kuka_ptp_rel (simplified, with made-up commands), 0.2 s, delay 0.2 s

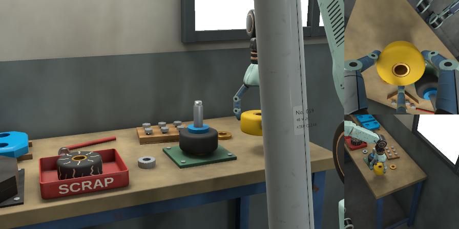R joints 11 12 100 3 58 -113, 442 -82 96, -1 1 -100, -19 98 1, 96, tips 0 -57 147, 48 27 147, -49 27 147. Torso joints 174. Base. Camera -443 477 377, 91 -32 -25, -33 -94 -2

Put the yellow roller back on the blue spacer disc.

PTP_REL {A1 0.15, A2 -1.30, A3 0.61, A4 0.36, A5 -0.38, A6 -0.30}
GRIP(81.1)
SET_index({index_x -1.0, index_y 0.6, index_z 0.0})
SET_middle({middle_x 0.0, middle_y 0.6, middle_z -0.9})
